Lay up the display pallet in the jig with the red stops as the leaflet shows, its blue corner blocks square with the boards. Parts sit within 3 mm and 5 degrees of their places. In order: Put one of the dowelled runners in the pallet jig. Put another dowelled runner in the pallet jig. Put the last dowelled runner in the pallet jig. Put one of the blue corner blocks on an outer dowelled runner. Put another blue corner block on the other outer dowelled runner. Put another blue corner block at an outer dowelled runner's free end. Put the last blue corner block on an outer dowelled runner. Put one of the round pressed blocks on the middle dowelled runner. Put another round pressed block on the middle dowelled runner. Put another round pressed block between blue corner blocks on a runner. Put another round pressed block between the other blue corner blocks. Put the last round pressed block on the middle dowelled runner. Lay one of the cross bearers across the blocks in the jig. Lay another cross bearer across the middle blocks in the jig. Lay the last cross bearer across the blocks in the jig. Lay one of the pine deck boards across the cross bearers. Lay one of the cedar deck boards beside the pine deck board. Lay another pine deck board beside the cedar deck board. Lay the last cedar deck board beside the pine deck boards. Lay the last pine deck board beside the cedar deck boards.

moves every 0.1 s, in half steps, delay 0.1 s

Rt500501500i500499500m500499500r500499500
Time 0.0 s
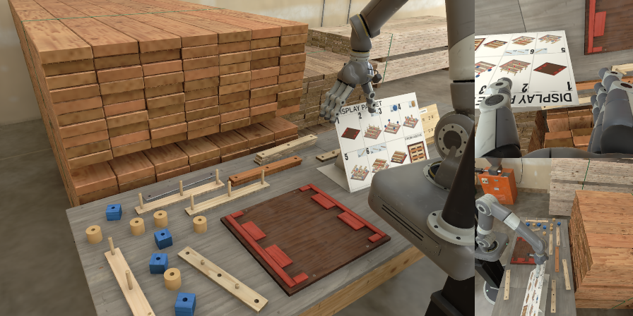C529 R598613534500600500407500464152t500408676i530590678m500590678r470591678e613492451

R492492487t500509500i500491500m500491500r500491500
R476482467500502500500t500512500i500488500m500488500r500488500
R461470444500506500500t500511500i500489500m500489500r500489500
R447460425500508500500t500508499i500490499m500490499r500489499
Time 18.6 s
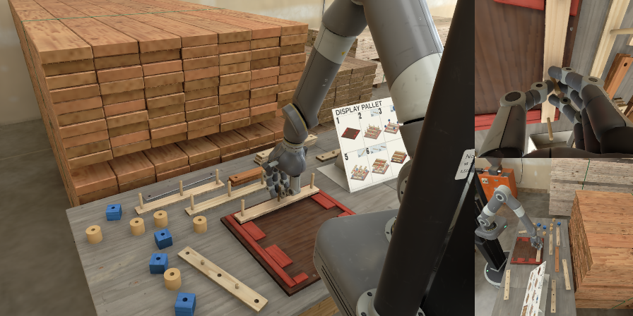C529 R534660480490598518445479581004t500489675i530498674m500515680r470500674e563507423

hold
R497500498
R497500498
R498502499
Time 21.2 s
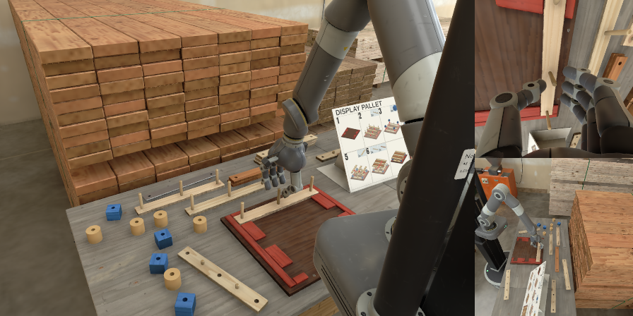C529 R534653480490598518445479581028t500474676i530525678m500525678r470524678e564504420

R454404510
R427418515
R402446520496502499500
R387472524
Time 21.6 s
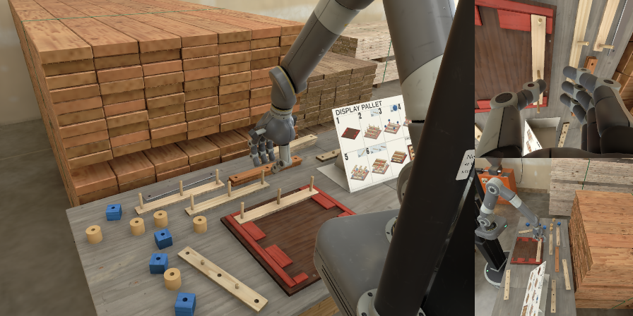C529 R522633482490598518445479581028t500474676i530525678m500525678r470524678e564497408

R383490527497500498500
R383498527497500498500
R384500525
R384500525500502500500
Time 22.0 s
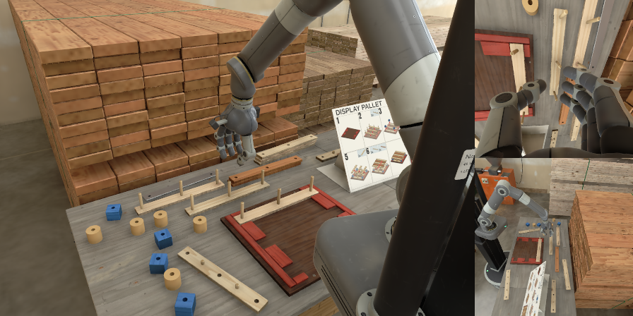C529 R496631488492599515445483582028t500474676i530525678m500525678r470524678e552503413

R382500524499502502500
R382504524497500501500
R387516524
R395532523500500500500
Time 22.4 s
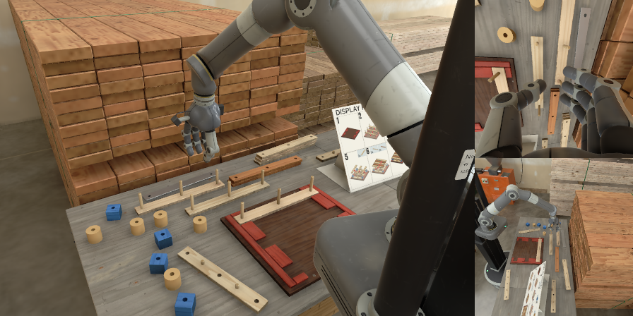C529 R469632493493599513446485583028t500474676i530525678m500525678r470524678e537516419

R417550519
R445564513
R473562508501500503500
R491548503
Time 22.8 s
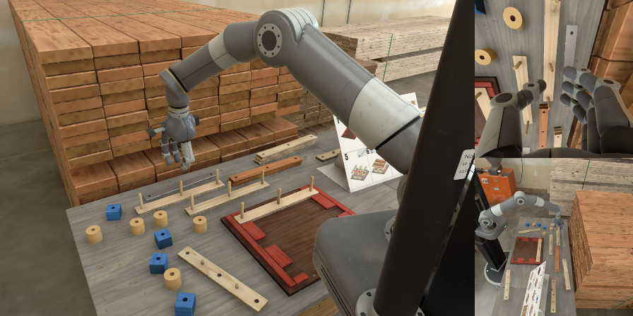C529 R453644496494599512446487583028t500474676i530525678m500525678r470524678e524534425

R499526502
R502508501
hold
hold
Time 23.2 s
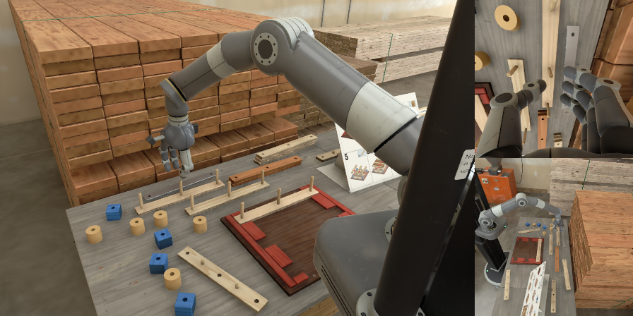C529 R452649497493599512446486583028t500474676i530525678m500525678r470524678e522538427

R501522498500502500500
R501546496
R501558496500502500500
R501556498
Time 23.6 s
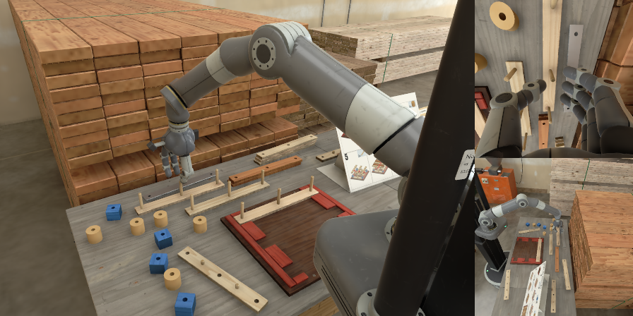C529 R452656496493599512447486584028t500474676i530525678m500525678r470524678e521540427

R503546499
R502534501
R500516500
R500504500
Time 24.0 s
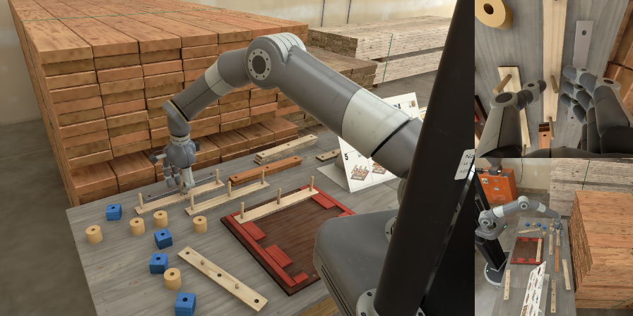C529 R453665496493599512447486584028t500474676i530525678m500525678r470524678e519546429

R500498500
hold
Rt500503500i500496500m500496500r500496500
Rt500504500r500495500
Ri500496500m500495500
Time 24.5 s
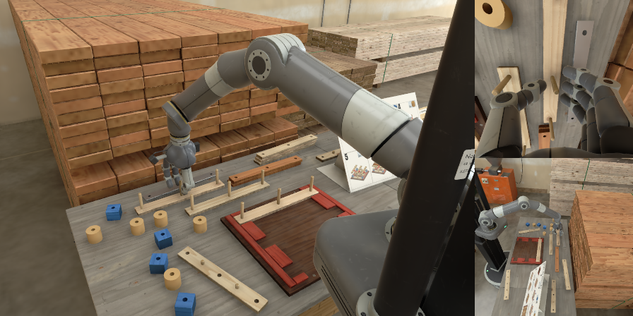C529 R452665496493599512447486584026t500475676i530523678m500524678r470523678e519546429

Rt500504500i500495500m500495500r500495500
Rt500504500m500495500r500495500
Rt500504500i500495500m500495500r500495500
Rt500504500i500495500m500495500r500495500
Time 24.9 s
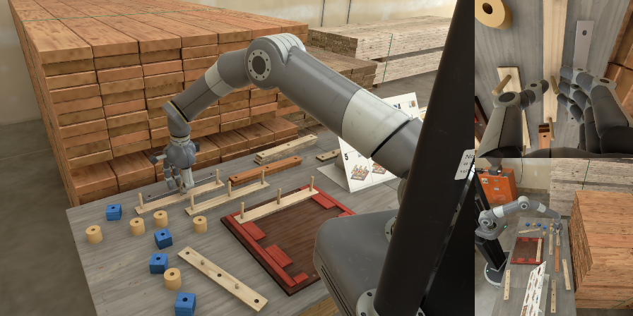C529 R452665496493599512447486584016t500479675i530518678m500518678r470517678e519546429

Rt500504500i500495500m500495500r500495500
Rt500504500i500495500m500495500r500495500
Rt500504500i500495500m500495500r500495500
Rt500499500i500495500m500500499r500495500
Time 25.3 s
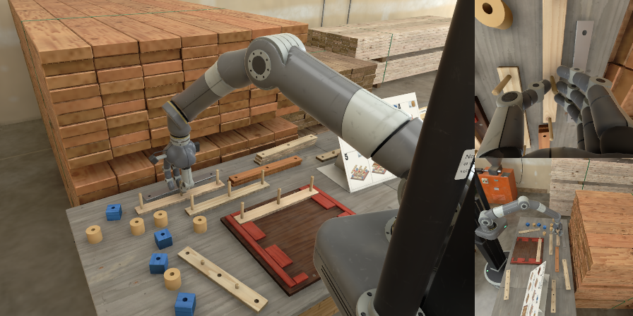C529 R452665496493599512447486584008t500483676i530513678m500514679r470512678e519546429

Ri500495500m500500499r500496500
Rt500504499i500499500m500496499r500499500
Rt500511496i500497498m500492498r500496498
Rt500518492i500494496m500489496r500493496
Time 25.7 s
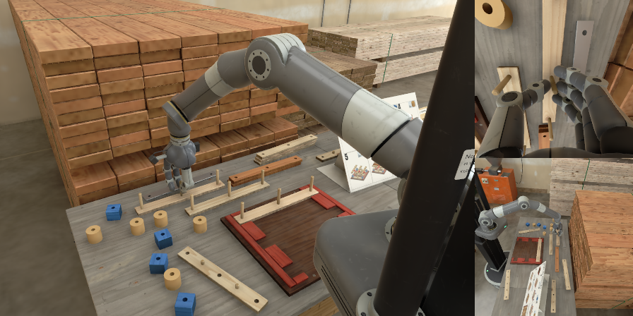C529 R452665496493599512447486584007t500483676i530508678m500514678r470508678e519546429

Rt500518492i500493496m500488495r500493496
R500496500m500486495
R500480500t500513494m500483494r500497499
R503458499t500512495i500499500m500482493
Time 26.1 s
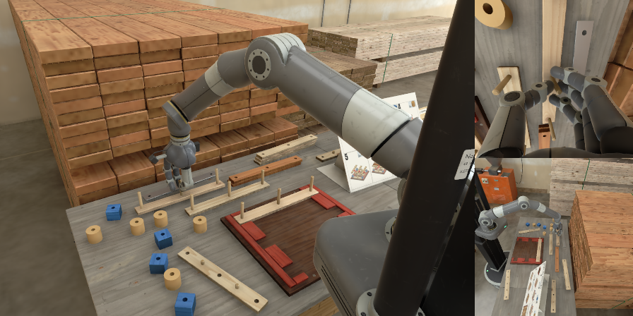C529 R452664496493599512447486584004t500489674i530502674m500516679r470501674e519546429

R508430498i500499500m500480492
R520412499
R546410497
R573420496
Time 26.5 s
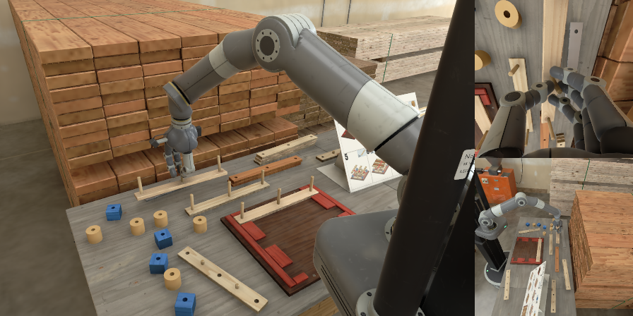C529 R456648496492599513447485584004t500489674i530501674m500516680r470500674e523537426

R595444495500500500500
R608470494
R613490494500500500500
R615498494
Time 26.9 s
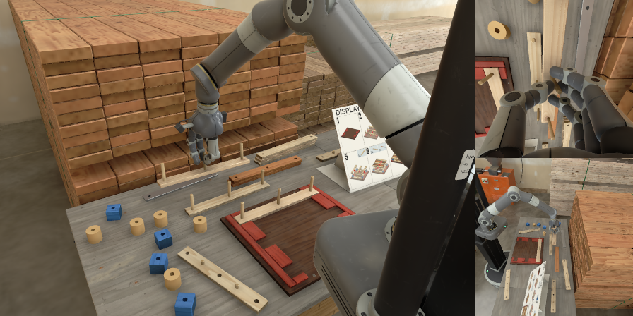C529 R477638495492599514447484583004t500489674i530501674m500516680r470500674e536519422

R617500492500500500500
R615498494i500499500m500479491r500499500
R615498494501500498500
R615500494
